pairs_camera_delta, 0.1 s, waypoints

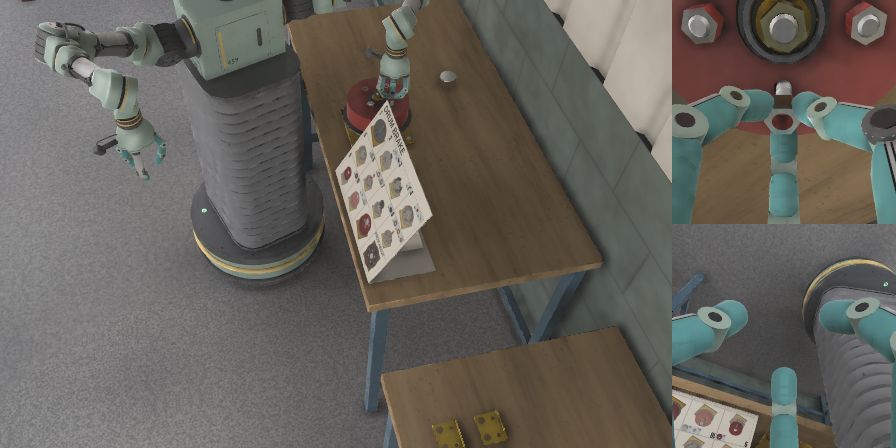R -468 -143 1611, 1 61 79, -16 -78 60, 50, tips 0 -33 147, 28 16 147, -28 17 146. L 173 -400 2000, 0 61 79, 4 -79 61, 13, tips 0 14 146, 13 -8 146, -12 -7 146. Base. Camera 1518, 0 -61 -80

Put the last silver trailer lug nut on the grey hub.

R: position x=+0 y=+0 z=+0 rotation rx=+0.0 ry=-0.2 rz=-0.1 grip=+1 thumb thumb_x=+0 thumb_y=+0 thumb_z=+0 index index_x=+0 index_y=+0 index_z=+0 middle middle_x=+0 middle_y=+0 middle_z=+0 | L: position x=+2 y=+12 z=+16 rotation rx=+0.4 ry=-0.9 rz=-0.6 grip=-13 thumb thumb_x=+0 thumb_y=-17 thumb_z=-9 index index_x=-22 index_y=+12 index_z=-14 middle middle_x=+22 middle_y=+13 middle_z=-15 | base forward=+0 left=+0 turn_left=+0.0
